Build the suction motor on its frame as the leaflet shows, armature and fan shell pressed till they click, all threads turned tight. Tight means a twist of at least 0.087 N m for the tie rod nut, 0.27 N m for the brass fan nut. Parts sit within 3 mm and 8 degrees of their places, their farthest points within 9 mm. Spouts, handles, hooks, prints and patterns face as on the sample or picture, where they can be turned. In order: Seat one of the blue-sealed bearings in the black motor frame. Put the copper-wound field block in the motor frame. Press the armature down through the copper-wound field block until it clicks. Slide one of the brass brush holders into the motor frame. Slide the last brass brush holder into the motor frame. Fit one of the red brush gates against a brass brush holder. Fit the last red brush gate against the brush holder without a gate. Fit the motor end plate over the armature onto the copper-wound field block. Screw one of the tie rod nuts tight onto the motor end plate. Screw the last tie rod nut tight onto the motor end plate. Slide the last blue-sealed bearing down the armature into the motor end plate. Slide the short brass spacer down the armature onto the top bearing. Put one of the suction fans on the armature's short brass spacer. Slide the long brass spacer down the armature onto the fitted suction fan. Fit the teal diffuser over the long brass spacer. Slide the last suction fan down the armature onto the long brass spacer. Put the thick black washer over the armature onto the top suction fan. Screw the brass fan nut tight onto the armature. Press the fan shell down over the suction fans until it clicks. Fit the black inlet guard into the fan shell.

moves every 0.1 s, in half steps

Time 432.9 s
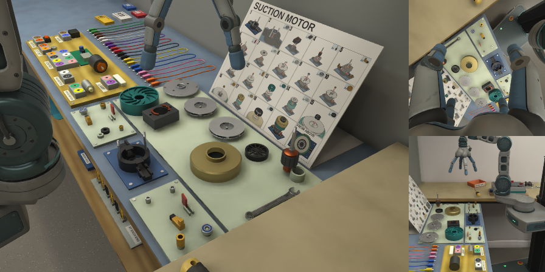C535 R495554391500600500428500569160t500407658i593500658m500593658r407500658e430506365

hold
B505500498
B515500492
B523500487
B521500487
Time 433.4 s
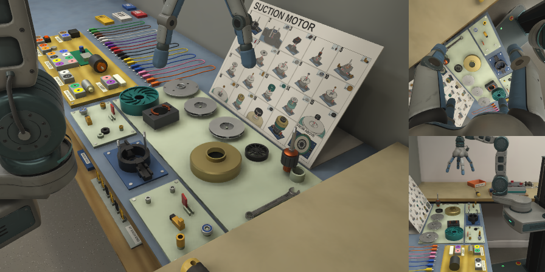C535 R501554393500600500429500571160t500407658i593500658m500593658r407500658e434506368

B511500493
hold
hold
hold
hold
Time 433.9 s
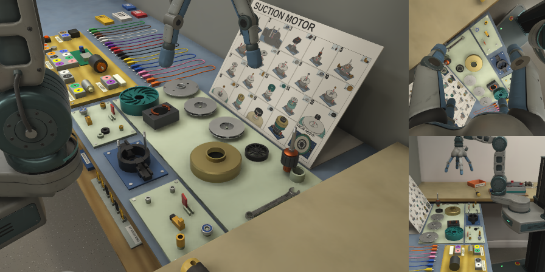C535 R502554393500600500430500571160t500407658i593500658m500593658r407500658e436506369

hold
hold
Ri503500499r497500499
Ri511500495r489500495
Ri518500490r482500490
Ri521500487r479500487
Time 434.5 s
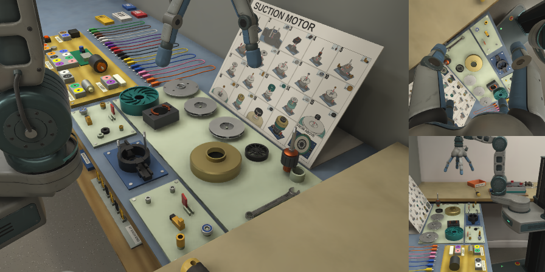C535 R502554393500600500430500571160t500407658i602500654m500593658r398500654e436506369

hold
Ri513500491r487500491
Ri509500493r491500493
Ri507500494r493500494
Rt500501500m500499500
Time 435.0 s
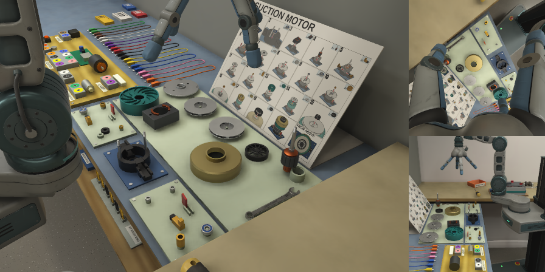C535 R502554393500600500430500571160t500407658i622500640m500593658r378500640e436506369

R501502494500502500500t500512500m500488500
R500508488500506500500
R499528475500510500500t500511500m500489500
R499556461500514500500t500510499m500490499
R499580451500520500500t500511500m500489500
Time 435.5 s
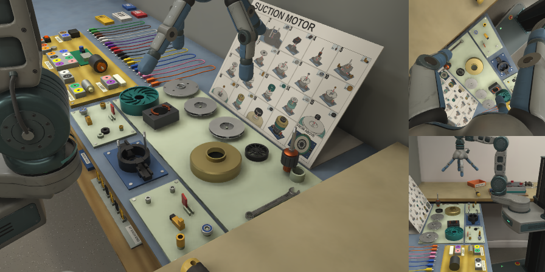C535 R502560388500600500435500576139t500421658i624500639m500579658r376500639e434506367

R498592445500522500500t500511500m500489500
R499596443500522500500t500512500m500489500
R499596443500524498500t500511500m500489500
R498596445500524498500t500511500m500489500
R498594445500522500500t500512500m500489500
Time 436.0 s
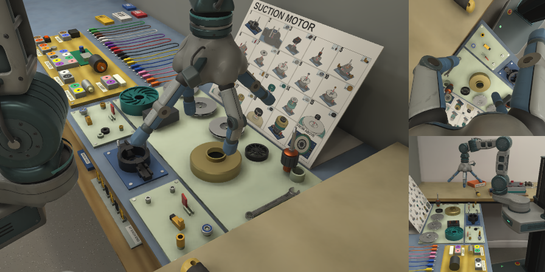C535 R502583375500600500451500587108t500438658i624500639m500565658r376500639e432506362

R498594445498522500500t500512500m500489500
R498594445498524500500t500512500m500489500
R499586455498520498500t500512500m500488500
R500576467500512498500t500512500m500488500
R499562484500506500500t500513500m500487500
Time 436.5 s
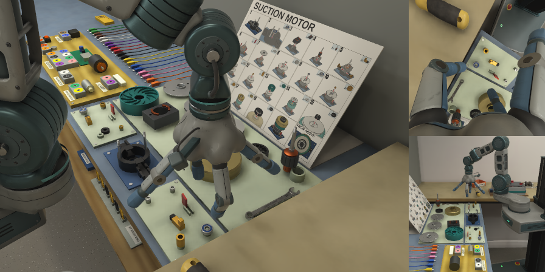C535 R502609361500600500469500595070t500458658i624500638m500547658r376500639e440507359

R499548494t500513500m500487500
R500528500t500513500m500487500
R500510500t500513500m500487500
Rm500487500
Rt500506499m500487499
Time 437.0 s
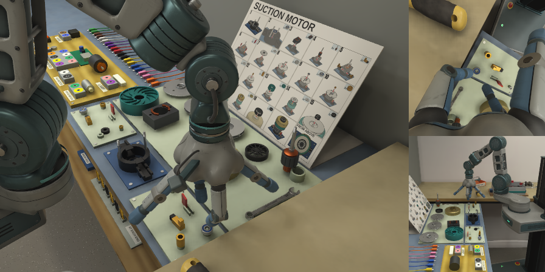C535 R502616360500600500469500595032t500477658i624500638m500528658r376500639e444507359

Rt500504498m500495498
R500500500t500502500m500498500
R500508500t500501500m500497499
R502520500t500503499i498500502m500493498r502500502
R502528500t500505497i494500506m500490496r506500505
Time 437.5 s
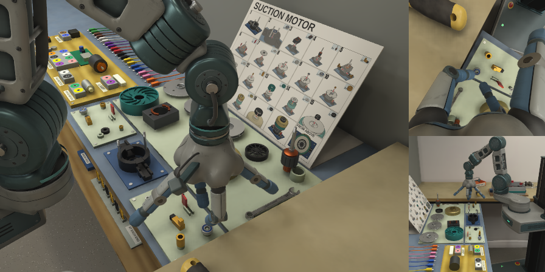C535 R502618360500600500469500595020t500481657i623500639m500520657r377500639e446508359

R500530500t500501500i500500499m500499500r500500499
R500526500t500502500i499500500m500498499r501500500
R500520500t500503500i497500502m500497499r507500505
R500516500t500499501i502500498m500501501r498500498
R500516500t500496502i504500497m500504503r496500497
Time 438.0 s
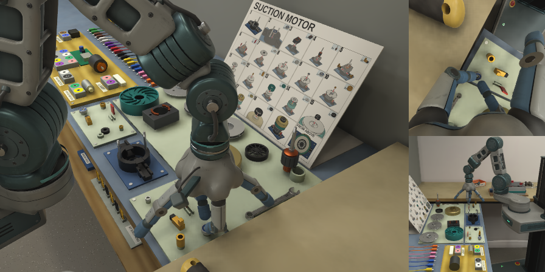C535 R502624360500600500469500595010t500485656i620500642m500514655r382500642e451509359

R500514500m500505503
Rr497500498
Rt500499500r499500499
hold
Rt500501500m500499500
Rt500505500m500495500
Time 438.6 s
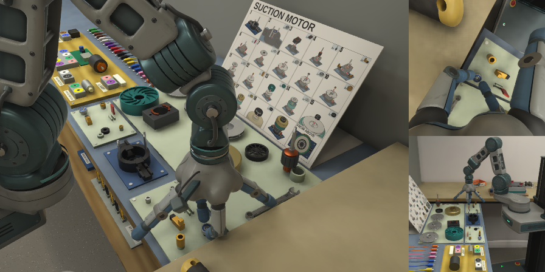C535 R502626360500600500469500595018t500482657i624500638m500519658r376500638e452509359

hold
Rt500505500m500495500
Rt500505500m500495500
Rt500505500m500495500
Rt500506500m500494500
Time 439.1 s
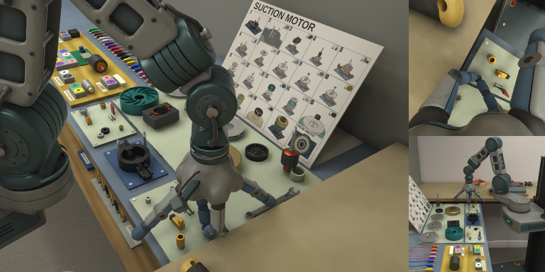C535 R502626360500600500469500595004t500489658i624500638m500512658r376500638e452509359

R500502502t500505500m500494500
Rt500502498m500497498
Rt500505496i498500502m500492495r503500503
Rt500507495i493500506m500490493r507500506
Ri493500506
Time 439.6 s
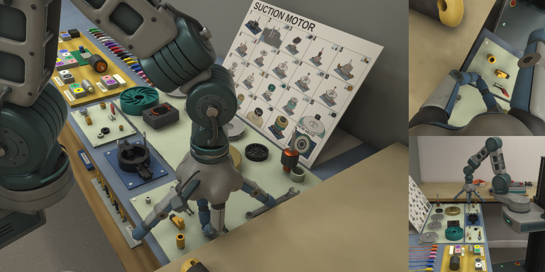C535 R502626360500600500469500595002t500490658i623500640m500511658r378500640e452509359

Ri493500506r507500505
Ri493500505r507500505
Ri493500505r507500505
Ri493500505r507500505
R500492502i493500505r507500505
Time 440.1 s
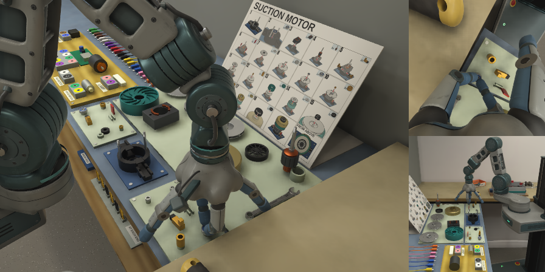C535 R502626360500600500470500595002t500490658i612500648m500511658r388500648e452509359

R498476502500502498500i493500505r507500504
R489464512500506498500i494500504r507500504
R479462526500512500500i497500502r508500504
R462470550500520502500i499500500r507500504
R446478569500530502500
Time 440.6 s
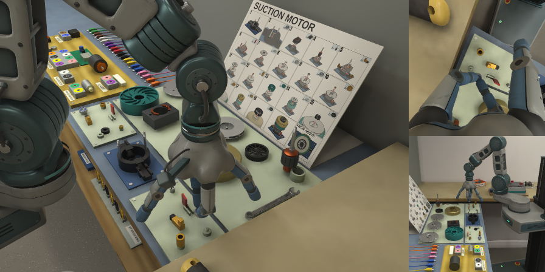C535 R498618366500600500478500598002t500490658i605500653m500511658r399500654e442507362

R435480583500536500500
R430482588500538500500i497500502r502500501e428500523
R435484583500534500500i495500502e448502486
R444486571502530502500e475502459
R449486561502528502500e490502457
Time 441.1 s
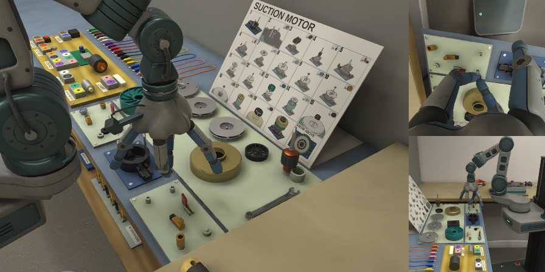C535 R481614387501600499509501600002t500490658i601500654m500511658r402500656e427507363

R446486569502530502500i497500501e494502468
R437484582502534500500e498502479
R435484583502534500500e506502489
R440484578502532502500e515500497
R453488562502526502500e520498502
